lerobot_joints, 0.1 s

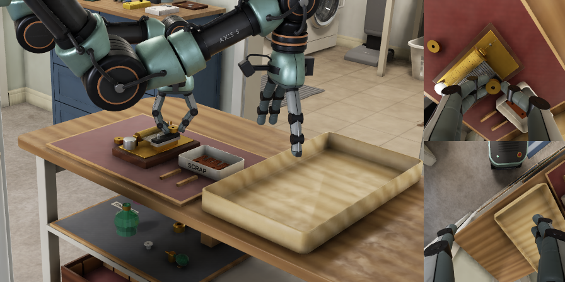R joints 30 -10 87 -10 -117 -89, 564 -184 257, 0 1 -100, 0 100 1, 126, tips 0 -75 146, 12 74 147, -12 74 147. L joints 12 14 79 14 -90 167, 490 328 80, 0 0 -100, 98 -18 0, 20, tips 0 19 146, 12 -17 147, -12 -19 147. Torso joints 889. Base. Camera 124 -1253 693, 26 89 -37, 96 -27 4
{"right_j1.pos": 30.1, "right_j2.pos": -10.0, "right_j3.pos": 86.9, "right_j4.pos": -9.9, "right_j5.pos": -116.5, "right_j6.pos": -89.2, "right_grip.pos": 100, "right_thumb_x.pos": 0.0, "right_thumb_y.pos": -74.9, "right_thumb_z.pos": 145.6, "right_index_x.pos": 11.5, "right_index_y.pos": 73.7, "right_index_z.pos": 146.7, "right_middle_x.pos": -11.5, "right_middle_y.pos": 73.7, "right_middle_z.pos": 146.7, "left_j1.pos": 11.6, "left_j2.pos": 14.0, "left_j3.pos": 78.9, "left_j4.pos": 14.0, "left_j5.pos": -90.4, "left_j6.pos": 166.7, "left_grip.pos": 16, "left_thumb_x.pos": 0.0, "left_thumb_y.pos": 19.0, "left_thumb_z.pos": 145.7, "left_index_x.pos": 11.5, "left_index_y.pos": -17.4, "left_index_z.pos": 147.2, "left_middle_x.pos": -11.5, "left_middle_y.pos": -18.9, "left_middle_z.pos": 147.1, "t1.pos": 889.5, "forward.pos": 0.0, "left.pos": 0.0, "turn_left.pos": 0.0}

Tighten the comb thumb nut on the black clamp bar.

{"right_j1.pos": 30.1, "right_j2.pos": -10.0, "right_j3.pos": 86.9, "right_j4.pos": -9.9, "right_j5.pos": -116.5, "right_j6.pos": -89.2, "right_grip.pos": 100, "right_thumb_x.pos": 0.0, "right_thumb_y.pos": -74.9, "right_thumb_z.pos": 145.6, "right_index_x.pos": 11.5, "right_index_y.pos": 73.6, "right_index_z.pos": 146.7, "right_middle_x.pos": -11.5, "right_middle_y.pos": 73.6, "right_middle_z.pos": 146.7, "left_j1.pos": 11.7, "left_j2.pos": 13.8, "left_j3.pos": 78.9, "left_j4.pos": 13.7, "left_j5.pos": -90.4, "left_j6.pos": 166.1, "left_grip.pos": 4, "left_thumb_x.pos": 0.0, "left_thumb_y.pos": 17.0, "left_thumb_z.pos": 144.6, "left_index_x.pos": 11.5, "left_index_y.pos": -14.4, "left_index_z.pos": 146.2, "left_middle_x.pos": -11.5, "left_middle_y.pos": -16.9, "left_middle_z.pos": 146.1, "t1.pos": 889.5, "forward.pos": -0.1, "left.pos": -0.1, "turn_left.pos": 0.0}
